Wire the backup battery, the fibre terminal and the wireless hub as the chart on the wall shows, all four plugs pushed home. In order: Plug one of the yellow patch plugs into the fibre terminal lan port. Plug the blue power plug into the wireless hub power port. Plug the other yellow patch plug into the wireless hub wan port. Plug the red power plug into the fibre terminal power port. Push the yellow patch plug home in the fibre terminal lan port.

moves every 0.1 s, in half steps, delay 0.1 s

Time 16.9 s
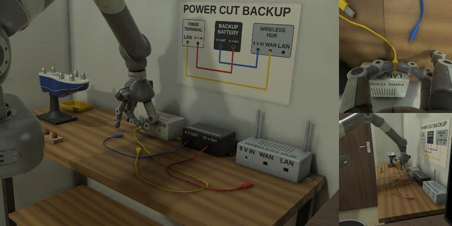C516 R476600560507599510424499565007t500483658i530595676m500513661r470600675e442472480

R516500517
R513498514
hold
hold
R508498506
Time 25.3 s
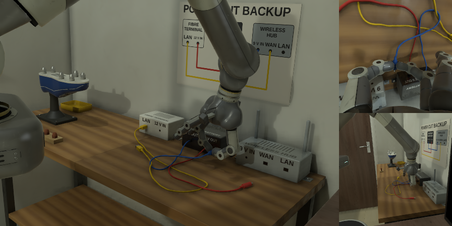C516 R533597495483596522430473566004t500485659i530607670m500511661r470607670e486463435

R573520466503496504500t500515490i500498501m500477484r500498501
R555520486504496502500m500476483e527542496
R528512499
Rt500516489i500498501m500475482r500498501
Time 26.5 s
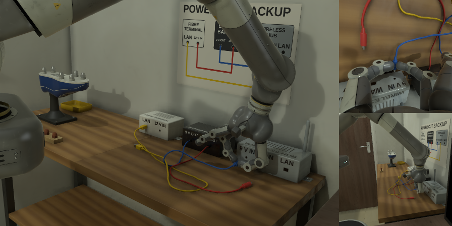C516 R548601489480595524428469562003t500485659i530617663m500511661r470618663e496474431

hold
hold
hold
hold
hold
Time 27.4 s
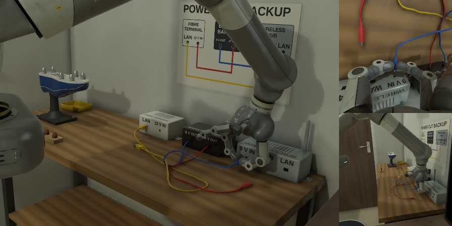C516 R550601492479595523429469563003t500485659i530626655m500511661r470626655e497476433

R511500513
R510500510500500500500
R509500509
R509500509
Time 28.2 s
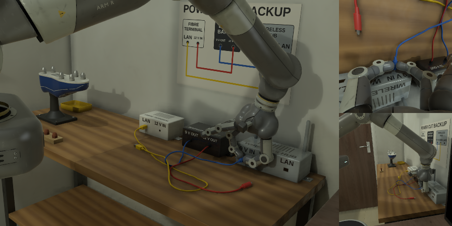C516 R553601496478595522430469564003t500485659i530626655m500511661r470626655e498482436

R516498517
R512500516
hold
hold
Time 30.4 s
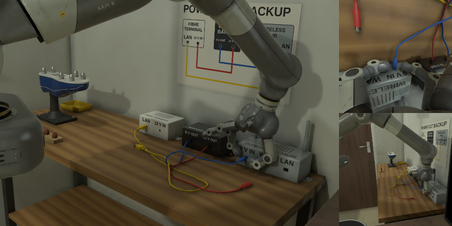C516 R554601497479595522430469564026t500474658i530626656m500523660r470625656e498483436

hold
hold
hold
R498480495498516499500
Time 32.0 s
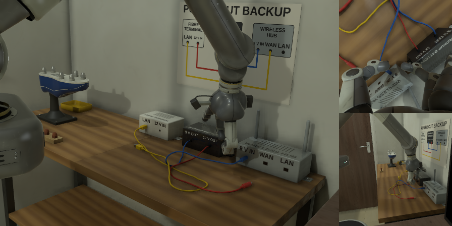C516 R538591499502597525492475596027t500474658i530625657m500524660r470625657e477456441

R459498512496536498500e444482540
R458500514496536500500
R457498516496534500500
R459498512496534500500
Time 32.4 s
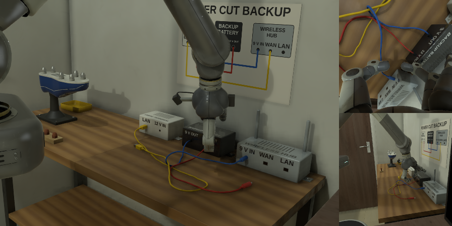C516 R529591501509597521519477595027t500474658i530625657m500524660r470625657e466452449

R458500511496536500500
R458500514496536500500
R458500514496534500500
R458498514496534500500
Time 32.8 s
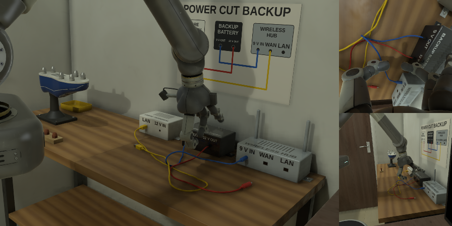C516 R520591504514598515545480587027t500474658i530625657m500524660r470625657e454451457

R458498514496536500500
R458500514496536503500
R459500512496534503500
R461500513496534500500
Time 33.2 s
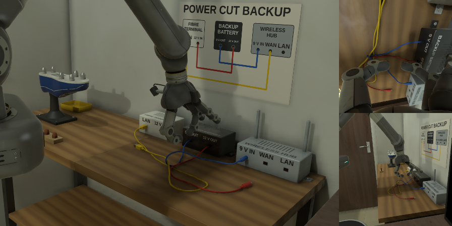C516 R511591507516598509568482572027t500474658i530625657m500524660r470625657e441452464

R461500513497536501500
R463500514496536503500
R464500512496534503500
R464502512496534503500
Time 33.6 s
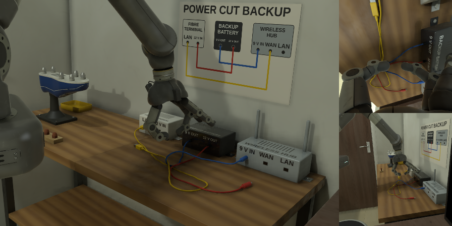C516 R502590510517599502585485550027t500474658i530625657m500524660r470625657e430455470

R465502511496534503500e457522525
R469504511498536504500e458524523
R469506511498536504500e467522519
R473510508498534504500
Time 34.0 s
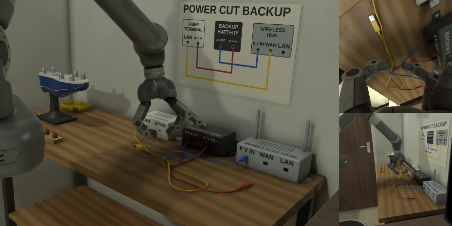C516 R494591512514599496596487525027t500474658i530625657m500524660r470625657e420459475

R480514507498532504500
R489510503499520502500
hold
hold
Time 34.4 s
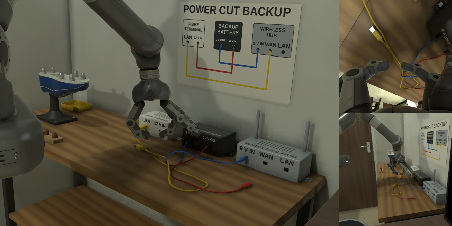C516 R490593514511599492599489503027t500474658i530625657m500524660r470625657e416464478

hold
R496492507500484500500t500501500
R490484510500468500500t500503499i500498502m500496499r500499501
R488484510498464499500t500501500i500500501m500499500r500499500
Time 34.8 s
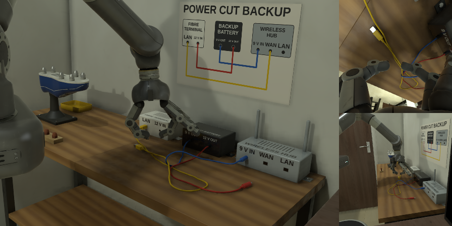C516 R489593514511599492599489508027t500474658i530625657m500524660r470625657e416463478

R491488509498464499500t500503499i500498502m500496498r500499501
R492490511499464502500t500500501i500500499m500501500r500502498
R494490508499464502500i500501499m500501501
R494490508498464499500i500505496r500503497
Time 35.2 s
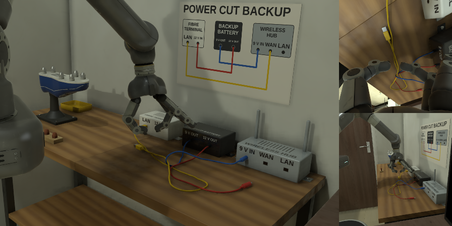C516 R487590516513599494594489532022t500476657i530623659m500521659r470622660e417458474

R492492507498464499500i500503497
R493494505500464500500i500502498
R495496504500466500500r500503497
R495496504500464500500
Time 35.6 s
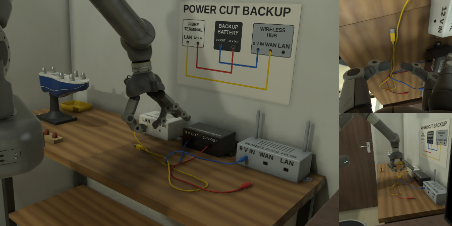C516 R485588518514599498579490560024t500476658i530624657m500522660r470622659e419454471

R494496506500464500500
R495498504498466499500
R495498504498466499500e509492491
R495498504500464500500
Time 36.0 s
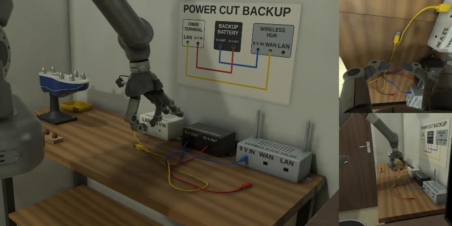C516 R484587519515599501559490580024t500475658i530625657m500522660r470622659e422452468

R496498503500464500500
R496498503500464500500
R497500505500464500500
R498500504498466499500
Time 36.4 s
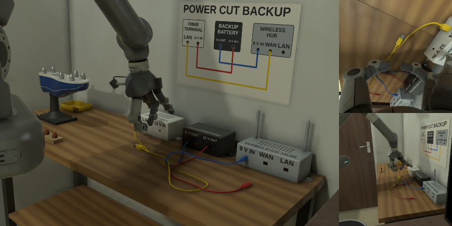C516 R483587520514599505534490593024t500475658i530625657m500522660r470622659e426449465

R496500503498466499500
R496500503500464500500
R496500503500464500500
R498500504500464500500e515496490
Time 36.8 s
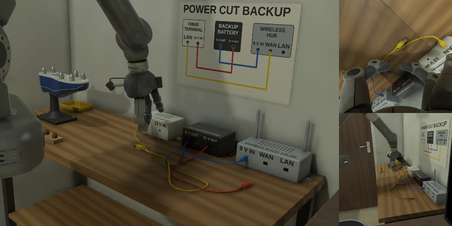C516 R483587521513599508507491599024t500475658i530625657m500522660r470622659e430447463

R496500503500466500500
R496500503500466500500
R499500502500464500500
R499502502500464500500
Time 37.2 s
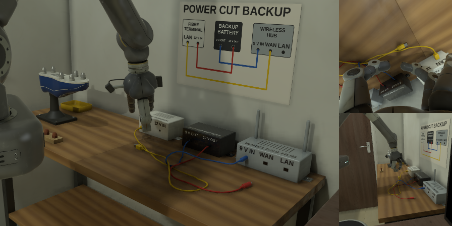C516 R482587522511599511479491597024t500475658i530625657m500522660r470622659e434447461

R498502504501464498500
R498502504501466498500
R496502503500466500500
R498502504500464500500
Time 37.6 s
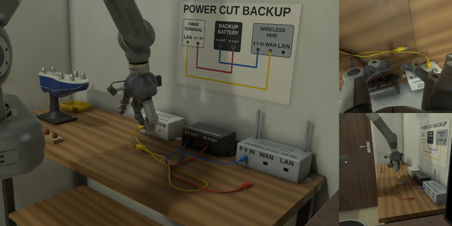C516 R481588523508599514453492588024t500475658i530625657m500522660r470622659e439446458

R498500504500464500500
R498502504500464500500
R498502504502466501500
R497502501502466501500
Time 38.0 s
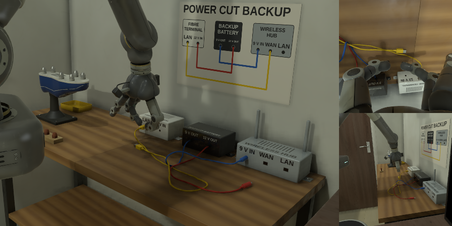C516 R481588524505599515433492573024t500475658i530625657m500522660r470622659e445446456

R497502501501464498500
R499504502501464498500
R498504504500464500500
R499502502500464500500
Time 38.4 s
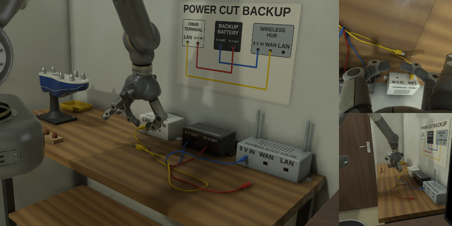C516 R480589524501599517413492549024t500475658i530625657m500522660r470622659e450447453

R498502504502466501500
R498502504502466501500
R499504502500464500500e520506497
R499504502500464500500
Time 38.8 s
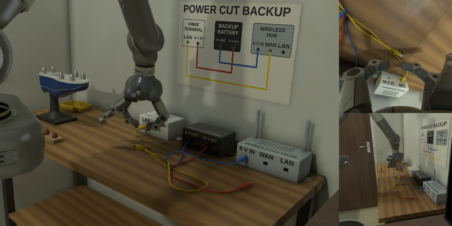C516 R480589525496598517403492523024t500475658i530625657m500522660r470622659e456448452

R498504504502464501500
R499504502503464499500
R499504502501466498500
R498504504500466500500
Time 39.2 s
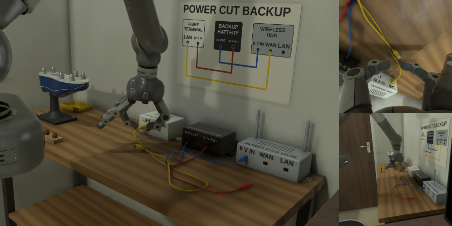C516 R479590525492598516400492498024t500475658i530625657m500522660r470622659e461450451

R499504502502468501500
R500502500502480501500
hold
hold
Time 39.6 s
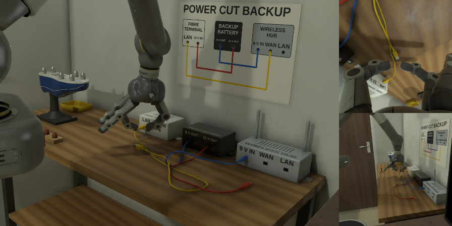C516 R479591526488598514404493472024t500475658i530625657m500522660r470622659e465453450

hold
R500502500500484500500
R499506502500468500500
R501508503500464500500
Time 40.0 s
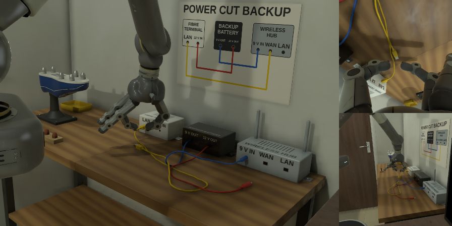C516 R478591526488598514406493467024t500475658i530625657m500522660r470622659e466453450

R501506503500464500500
R499506502502464501500
R499508502502468501500e533522488
R500506500500480500500e526518489
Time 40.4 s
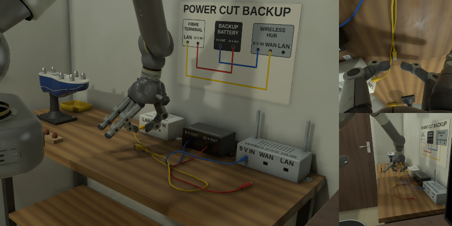C516 R479592526485598510417493445024t500475658i530625657m500522660r470622659e471457450

R501502498500494500500
R500498500
hold
hold
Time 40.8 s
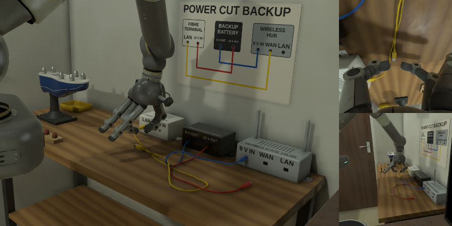C516 R478593526483598509424493435024t500475658i530625657m500522660r470622659e474459448

hold
R497526501
R497550501
R500554500
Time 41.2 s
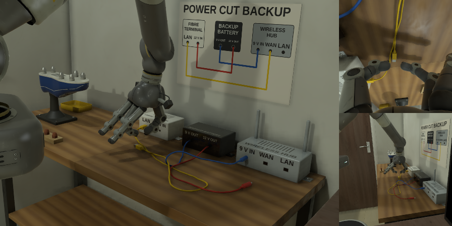C516 R478597526483598509424493435024t500475658i530625657m500522660r470622659e475461449

R500544500
R498534499
R500524500
R500512500
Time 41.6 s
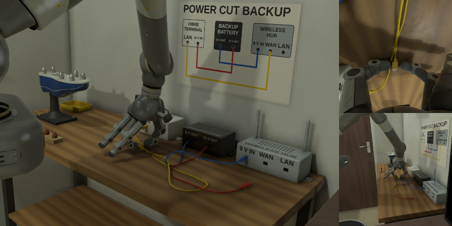C516 R478607526483598509424493435024t500475658i530625657m500522660r470622659e477467453

hold
hold
Rt500505500m500495500r500502498
hold
Rt500505500m500495500
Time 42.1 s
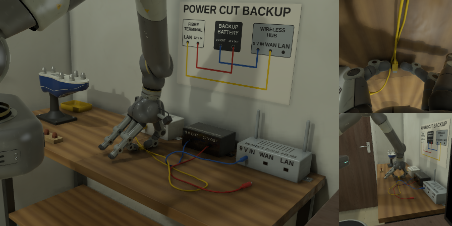C516 R478607527483598509424493435022t500476658i530625657m500521660r470622659e478468453

Rt500504500m500495500r500503497
Rm500499500
Rt500504499
Rt500505499
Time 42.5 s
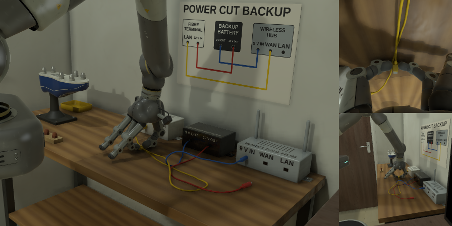C516 R478607527483598509424493435013t500481659i530625657m500517661r470621660e478468453

Rt500505499
Rt500505499
Rt500507495i500497503m500486493r500502498
Rt500515489i500493506m500473483r500499501
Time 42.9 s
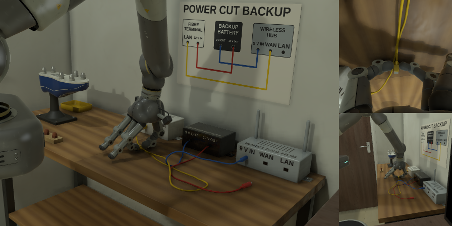C516 R478607527483598509424493435012t500483659i530625657m500519661r470621661e478468453

Rt500521484i500493506m500465474r500495504
Ri500492506r500493505
Rt500521485i500492506r500493506
Ri500492506m500465475r500492505
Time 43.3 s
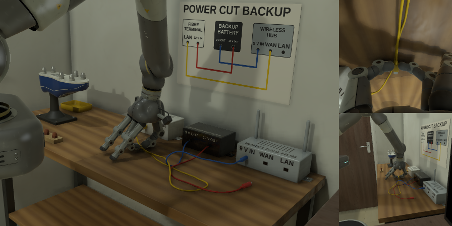C516 R478607527483598509424493435008t500485658i530617663m500517660r470615665e478468453

Ri500492505r500493505
Rt500521485i500492505r500497502
Ri500492505
Rt500522485i500492505m500465474r500503498
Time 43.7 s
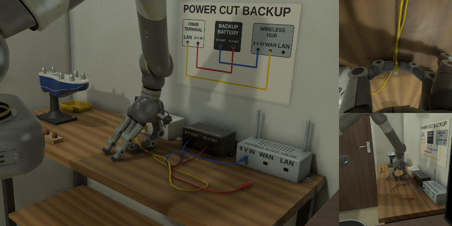C516 R478607526483598509424493435008t500485658i530610668m500516660r470605672e478468453

Ri500492505
Ri500492505
R500500500500500500500i500492505
hold
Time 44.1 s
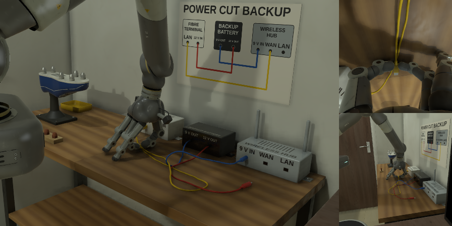C516 R478607526483598508424492435008t500485658i530609669m500516660r470606672e478468453

hold
hold
Rt500521485i500496502r500503498
Rt500515489i500501499m500473482r500505496
Rt500501497i500506496m500491494r500512491
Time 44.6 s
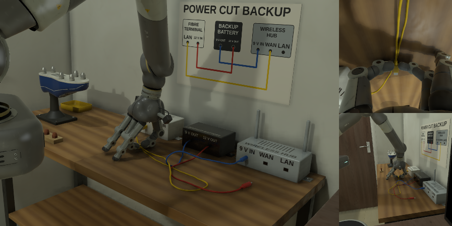C516 R478607526482598507424491436008t500485658i530606671m500516660r470606672e478468454

Rt500492499i500514490m500504499
Rt500492500i500513490m500507500r500518485
Rt500492500i500512490m500508501
Rt500496501m500505501
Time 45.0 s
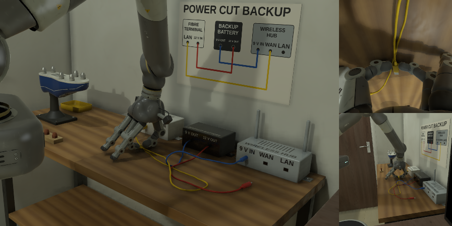C516 R478607526483598508424492435017t500479657i530618663m500519659r470615665e478468453

Rt500499500m500501500r500509492
Rr500505496
Rr500505496
Rr500501499
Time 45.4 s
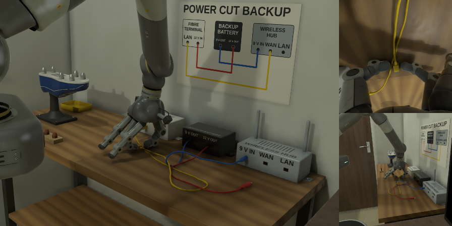C516 R478607526483598508424492435025t500475658i530624657m500523660r470623659e478468453

hold
Rr500501499
R500496500
R500478500501500498500
R500460500
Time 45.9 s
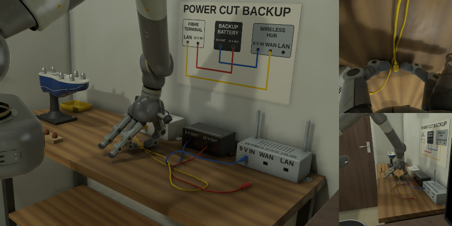C516 R478606526483598508424492435024t500475658i530624657m500523660r470623658e478468453

R500456500
R501464498
R503478499
hold
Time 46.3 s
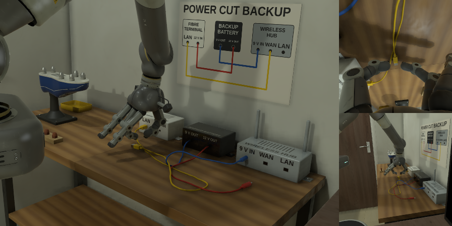C516 R478598526484598509424493435024t500475658i530624657m500523660r470623658e475462450

hold
hold
R494510503508504502500e518506487
R488524505515506506500e534516475
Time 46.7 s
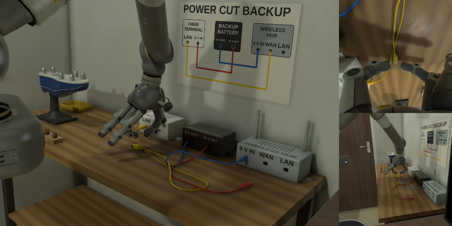C516 R478597527484598509424493436024t500475658i530624657m500523660r470623658e475462450

R492534502512502504500e530524487
R497540501e519526503
R497534501502500501500e510520510
R498524499
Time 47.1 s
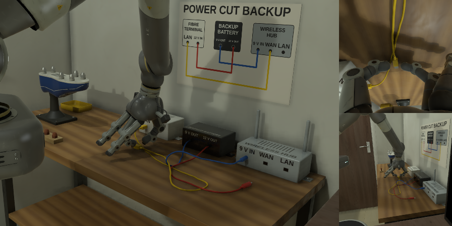C516 R476605527482597516423496437024t500475658i530624657m500523660r470623658e481466448

R501510498
hold
hold
Rt500504500m500496500
Rt500505500m500495500
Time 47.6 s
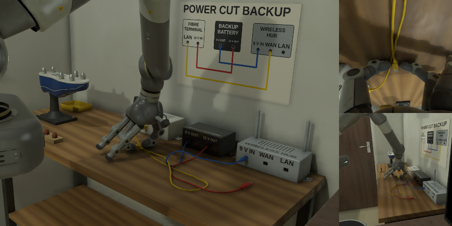C516 R476607527481597516423496437024t500475658i530624657m500523660r470623658e482468449

hold
Rt500503500m500495500
Rt500503500m500495500
Rt500503500m500501500
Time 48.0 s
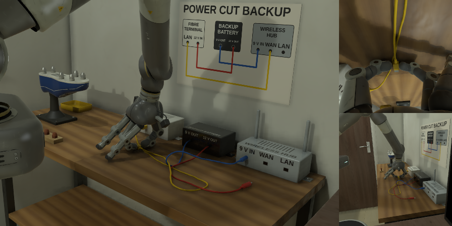C516 R476607527481597516423496437015t500479658i530624657m500518660r470623658e482468449

Rt500504500m500502500
Rt500503498i500499501m500493497r500501499
Rt500511493i500495504m500479489r500498502
Rt500518487i500493506m500468479r500494505
